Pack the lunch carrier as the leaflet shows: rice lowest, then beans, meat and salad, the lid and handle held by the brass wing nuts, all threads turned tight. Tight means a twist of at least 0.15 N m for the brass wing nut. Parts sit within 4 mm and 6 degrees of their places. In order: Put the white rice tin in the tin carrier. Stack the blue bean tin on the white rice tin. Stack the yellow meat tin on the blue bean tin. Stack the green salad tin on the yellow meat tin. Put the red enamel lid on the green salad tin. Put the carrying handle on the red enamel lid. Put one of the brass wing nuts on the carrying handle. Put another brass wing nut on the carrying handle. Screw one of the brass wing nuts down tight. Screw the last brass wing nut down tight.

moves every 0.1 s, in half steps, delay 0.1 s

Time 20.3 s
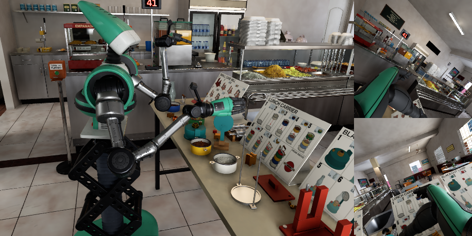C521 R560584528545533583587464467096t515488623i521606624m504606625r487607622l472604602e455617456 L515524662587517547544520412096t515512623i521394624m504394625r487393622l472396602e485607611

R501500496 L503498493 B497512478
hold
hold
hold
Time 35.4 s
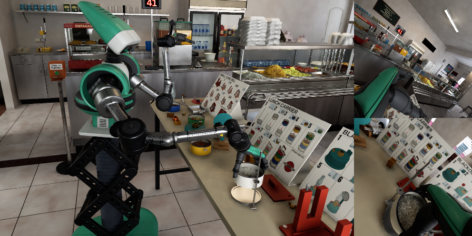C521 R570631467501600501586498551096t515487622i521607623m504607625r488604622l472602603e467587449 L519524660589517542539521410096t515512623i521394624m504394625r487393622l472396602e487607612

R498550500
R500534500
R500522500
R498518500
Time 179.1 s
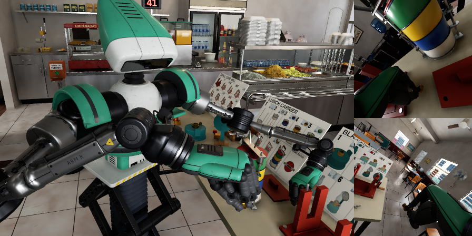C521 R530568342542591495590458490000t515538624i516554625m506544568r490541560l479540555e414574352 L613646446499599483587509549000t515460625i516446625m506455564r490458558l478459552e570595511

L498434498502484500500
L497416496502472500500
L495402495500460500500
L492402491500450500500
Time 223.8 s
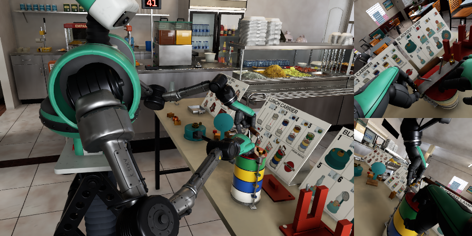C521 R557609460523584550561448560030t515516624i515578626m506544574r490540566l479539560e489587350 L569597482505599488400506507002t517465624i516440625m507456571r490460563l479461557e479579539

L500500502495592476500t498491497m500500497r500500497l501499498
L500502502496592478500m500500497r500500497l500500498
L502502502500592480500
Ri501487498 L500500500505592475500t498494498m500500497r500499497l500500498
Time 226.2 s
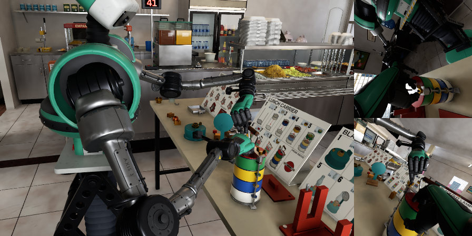C521 R557609460523584550561448560030t515516624i515578625m506544574r490540566l479539560e489587349 L568592483530589466571503570002t516465624i516440625m507455563r490457556l478459551e496563532

L501494504496428531500m500501507r500500504l500501503
L503498506492414534500t499502500m500501505r500501504
L503502506490406534500m500503505r500503504l501502503
L505502503488402535500i499499501m500501504r500502504l501501505
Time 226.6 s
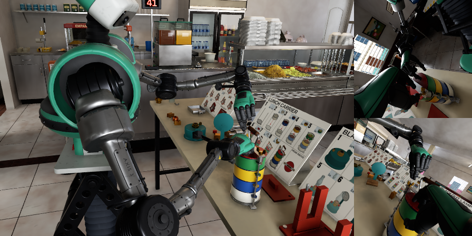C521 R557609460523584550561448560030t515516624i515578626m506544574r490540566l479539560e489587350 L568590484525594477529515594005t516468624i516439625m507456568r490458560l478460554e490567538

L504502501486402533500m500501504r500502504e445516543
Ri501487498 L506502497488400531500r500500502
L506502497489400529500m499500502r500500502
L505500495491400528500m499499502
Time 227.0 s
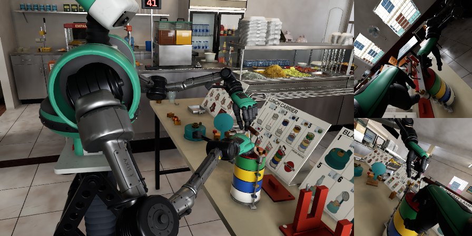C521 R557609460523584550561448560030t515516624i515578625m506544574r490540566l479539560e489587349 L568590484516597483459523588005t515468624i515438626m507458572r490460564l478461559e479571546

L505500495495400525500r500500502
L507500493499398525500
L507500493497398525500
L507500495492398524500l500500501
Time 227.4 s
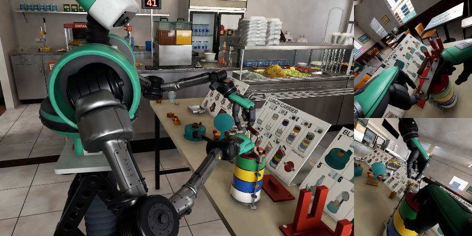C521 R557609460523584550561448560029t515516624i515578625m506544574r490540566l479539560e489587350 L568590483509599486409514538006t515468624i515438626m506457574r490460566l478461559e477571547

L504500499487398519500
L502502500484400513500
L500502500481406506500
L498504500480414502500
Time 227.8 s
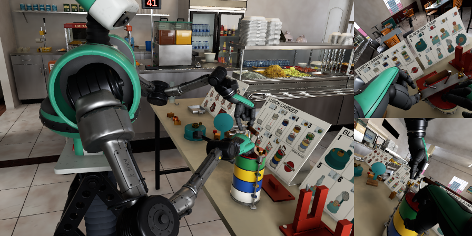C521 R557609460523584550561448560029t515516624i515578625m506544574r490540566l479539560e489587350 L568590483508598481405501469006t515468624i515438626m506457574r490460566l478461560e483576538

L498504500484432499500
L500504500487454498500
L500504500494476499500
hold
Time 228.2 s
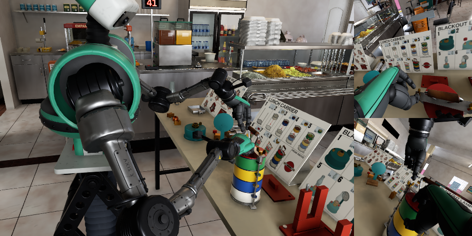C521 R557609460523584550561448560030t515516624i515578625m506544574r490540566l479539560e489587350 L568590483520595474430495428006t515468624i515438626m506457574r490460566l478461560e485580530

Ri501487499 L502502500500498502500
hold
hold
hold
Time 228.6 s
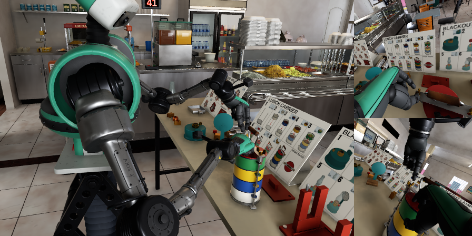C521 R557609460523584550561448560030t515516624i515578625m506544574r490540566l479539560e489587350 L568590483521594474434494425006t515468624i515438626m506457574r490460566l478461560e486581529

hold
L504500501
hold
L504502501
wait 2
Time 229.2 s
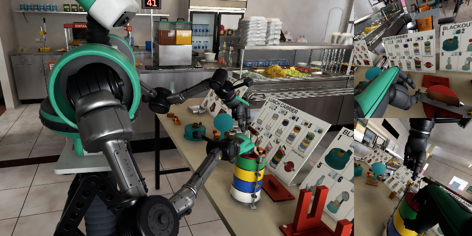C521 R557609460523584550561448560030t515516624i515578626m506544574r490540566l479539560e489587349 L568590483520594474434494426006t515468624i515438626m506457574r490460566l478461560e486580529

hold
L502514500502502502500
L502528500502504502500
L502534500
Ri501487498 L502530500502508502500t500497500i501504500
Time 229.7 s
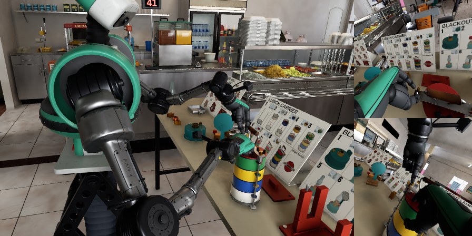C521 R557609460523584550561448560030t515516624i515578626m506544574r490540566l479539560e489587350 L568593483519595475433495426006t515468624i515438626m506457574r490460566l478461560e485581529

L504518499509532504500t500495500i501507500
L506506499515562505500
L508500498519578504500i500502499
L506500499521580502500t500495498i501507497r500500499l501500499
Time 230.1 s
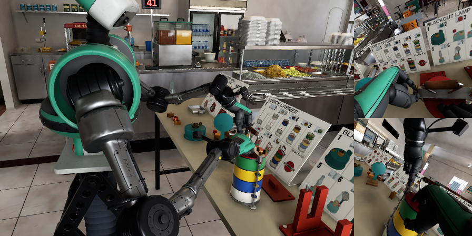C521 R557609460523584550561448560029t515516624i515578625m506544574r490540566l479539560e489587350 L568596483510597479414498449003t516466625i516441627m506457574r490460566l478461560e483580533

L504500497518580497500t498491497i502512496m500500497r500500497l501500497
L504502497514580489500t497488496i502515496
L502502498507582484500m500500497r500500497l501500497e471478548
Ri500488498 L500502498502576481500m500500497r500500497l501500497
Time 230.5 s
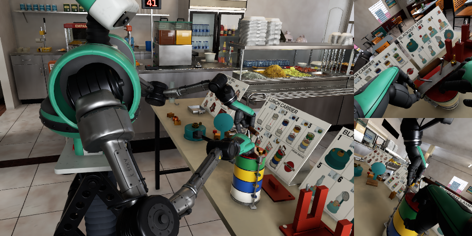C521 R557609460523584550561448560029t515516624i515577625m506544574r490540566l479539560e489587350 L569596483505599488400506502002t519466625i516441626m506456571r490460564l479461557e481576541

L500502500502550487500m500500497r500500497
hold
Ri501488499 Lt498490497m500500497r500500497l500500498
hold
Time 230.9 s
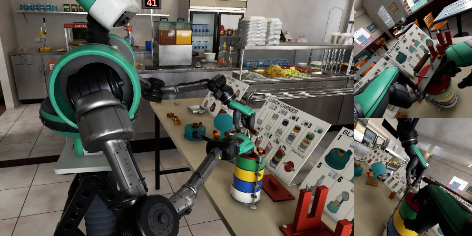C521 R557609460523584550561448560029t515516624i515578625m506544574r490540566l479539560e489587350 L568596482509599488406512531001t518465624i515441627m506456569r490461561l479461555e477573546

Ri501488499 L502502500498506498500m500500497r500499497l500500498
L500502500498540490500
L498504500497576482500m500500497l500499499
L498502500500594480500
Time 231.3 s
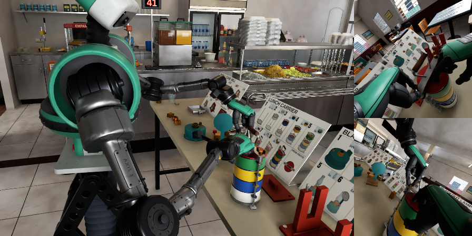C521 R557609460523584550561448560029t515516624i515577625m506544574r490540566l479539560e489587349 L568596483511598486413516547001t521464624i515440627m506456566r490460558l479461552e476572547

L499502496504594479500i503516495m500499498r499499499l500499499
L498500492503564485500
hold
Ri500492500 L492502491500510500500m500500499r500498499l500499499
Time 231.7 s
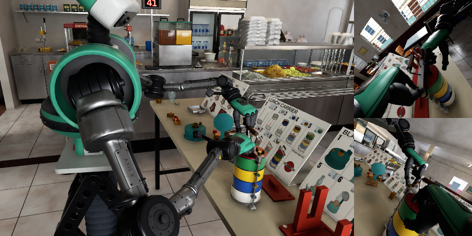C521 R557608460523583550561448560028t515516624i515575625m506544574r490540566l479539560e489587349 L570596483515597482448523582000t533460622i515441627m506455563r490459557l478459551e478570548

L493502493
Ri500493500
Ri500494500
Ri500495500 L495502493500504502500t489494499
L495502493501488506500t489497500i502510497m500500502r500501502l500501501
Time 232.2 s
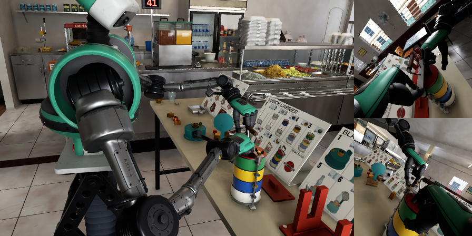C521 R557608460523583550561447560028t515516624i515574625m506544574r490540566l479539560e488587349 L569596483515597482448523582000t533461623i515441627m506455563r490457556l478459551e478570548

Ri499495500 L495502493500468508500t488504501i501502498m500501507r500501503l501501503
Ri499495499 L495502493497446515500t487509502i500496499m500500507r500502508l501502507
L494500491495430517500t487509501i499495499m500501509r500501505l501501505
Ri500494499 L498490492497430517500t488509502i499495500
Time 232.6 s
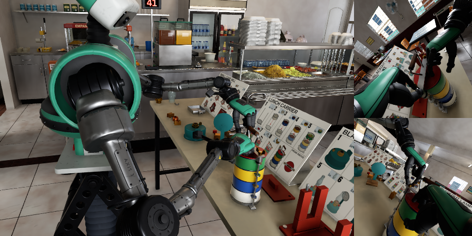C521 R557609460523584550561448560029t515516624i515577626m506544574r490540566l479539560e488587349 L569596483513598484430520568000t528463623i516441626m506456568r490459560l479460554e476570549

L501478494500442512500t487506501i500496500r500500502l500500502
L505466495502464508500t488503500
L506464499501482504500t494500499r500500502l500500502
Ri501491500 L504476501t501498500i500501500r500500502
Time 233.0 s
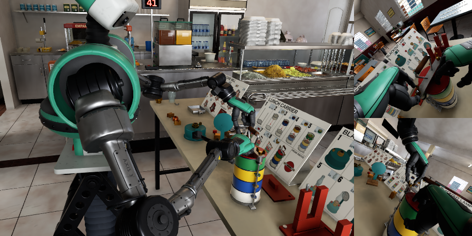C521 R557609460523584550561448560030t515516624i514580625m506544574r490540566l479539560e488587349 L568593482510599487407514535011t512472625i515436625m506457574r490459564l479461558e477570548

L502492502t505497500
Ri501490500 Lt504498500
hold
R502516498 L500502502t501503500i500498500
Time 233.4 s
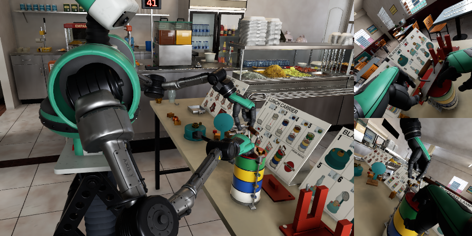C521 R557609460523584550561448560030t515516624i515579626m506544574r490540566l479539560e489587349 L568590482510599487406513532008t515470625i516436625m506457574r490459566l478461559e478569548

R499506494i500490499 L487504505493502495500t500504500i499497500
R495494487495500505500i500489499 L467508506487502486500t500503500
R494482481 L443510509479502477500t500506500i499493500
R493472475497500505500 L430512505476504472500t500502500i500498500
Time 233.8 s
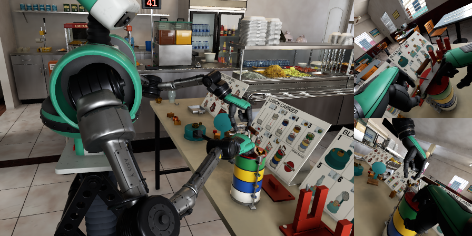C521 R557608459521585549562450561028t515516624i515575626m506544574r490540566l479539560e489587348 L564591483516597482408521532013t515473624i515434625m506457574r490459566l478461559e473570551

R497462462495502507500i501497499 L437524488477508474500t500506500i500493500
R502456447493506507500i500506500 L457534468481508477500t500508500i500492500
R510452433494508509500i500508501 L487544452486508482500
R519452429492508512500i499507501 L507546442491508487500
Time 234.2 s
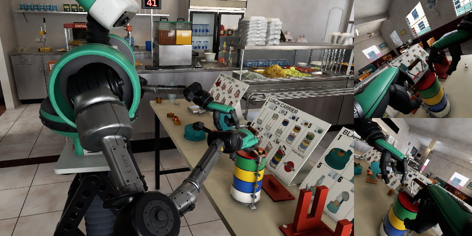C521 R556600450519587545565454561027t515516624i516572625m506544574r490540566l479539560e489581342 L553595479531589467415542532025t515481625i515425626m506457574r490459566l478461559e455572557

R544460451490510514500 L515544442496508491500
R563474478489512516500 L513538449498506492500
R561486500491510516500i500501500 L509532464499504494500
R548492507492508512500 L506526478
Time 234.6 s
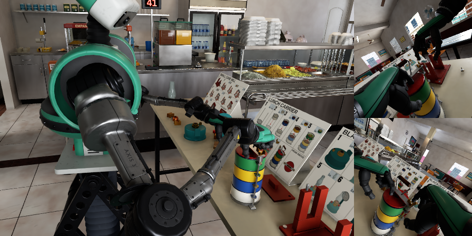C521 R566593441513592538574466558029t515516624i515577626m506544574r490540566l479539560e494573338 L556604467535586463420548535029t515484625i515423625m506457574r490459566l478461559e456581550

R527498505 L504522489
L505520493
L503526493500500500500
L505532493
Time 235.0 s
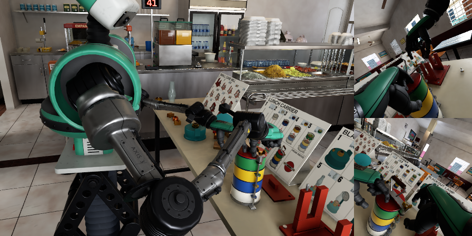C521 R570593442510593535576470557030t515516624i515578626m506544574r490540566l479539560e499574343 L557607465537585462421550535031t515484625i514420625m506457574r490459566l478461559e457584547

L505530495i501505500
Li501508500
Li501510500
Li501511500
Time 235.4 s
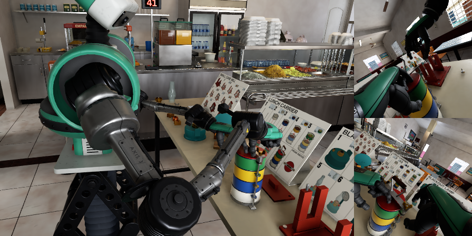C521 R570593442511593535576470557030t515516624i515578626m506544574r490540566l479539560e499574343 L558607464539583461422553534033t515484624i514416625m506457574r490459566l478461559e456586546

Li502512500
Li502513500
R506502499 Li502515500
R510504498 Li502516500
Li502516500
Li502517499
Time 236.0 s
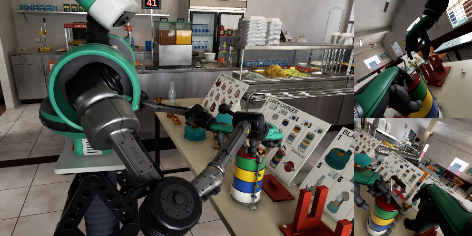C521 R570593442511593535576470557030t515516624i515578626m506544574r490540566l479539560e499574343 L558607464540583461423553534032t515484624i515417626m506457574r490459566l478461559e456586546

Li501517499
Li501518498
R504502499 Li502519498
R503508507
R503516514 Li502520498
R502520512
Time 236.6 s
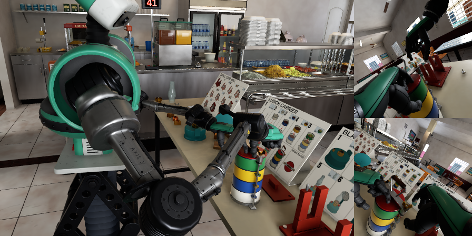C521 R571594443511593535576470557030t515516624i515578626m506544574r490540566l479539560e499574344 L558607464540583461423553534031t515484625i515419626m506457574r490459566l478461559e456586546

R503522506 Li502521497
R504522501
R504520499 Li503521497
R504514499 Li503522497
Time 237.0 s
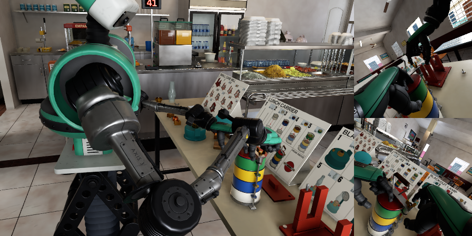C521 R571598444511593535576470557030t515516624i515578626m506544574r490540566l479539560e499576345 L558607464540583461423553534031t515484625i515420626m506457574r490459566l478461559e456586546

hold
Li502522496
hold
Li502523496
R502500500
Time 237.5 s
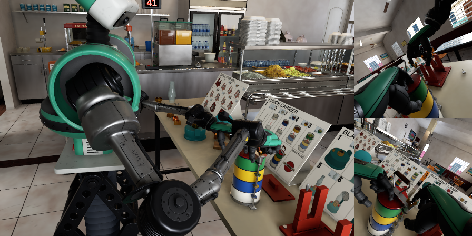C521 R571599444511593535576470557030t515516624i515578626m506544574r490540566l479539560e498577345 L558607464540583461423553534031t515484625i515420625m506457574r490459566l478461559e456586546

R500498502
Li503523496
hold
R502500500 Li503524496
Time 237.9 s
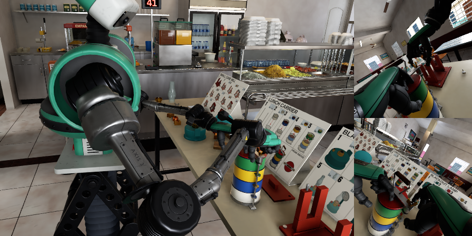C521 R570599444511593535576470557030t515516624i515578626m506544574r490540566l479539560e498577345 L559607464540583461423553534030t515484625i515421625m506457574r490459566l478461559e456586546

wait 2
R502502489 L496522501
R499502482500502500500 L496518501i502524495
R494500479 Li502524495
R488500482 L496520501
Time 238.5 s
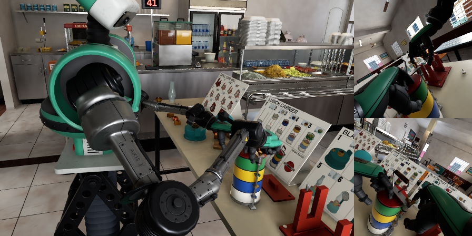C521 R570599442511593535577470556030t515516624i515579626m506544574r490540566l479539560e498576344 L559606464539583461422553534029t515484625i515423625m506457574r490459566l478461559e456585546

R483500485
R480502492i500496499
R479502498
R479500506i501495499
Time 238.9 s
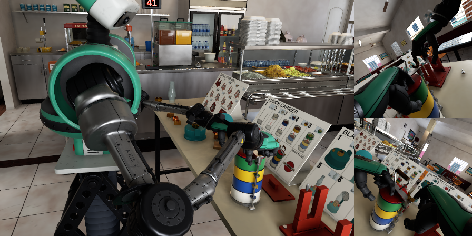C521 R567599439511593535577469556031t515516624i514581625m506544574r490540566l479539560e495575340 L559606464539583461422553535029t515484625i516424625m506457574r490459566l478461559e457585546

R480500512i501494500
R483500519 Li501520496
R489502529 L497524505i501518497
R492502534i503496500 Li501516497
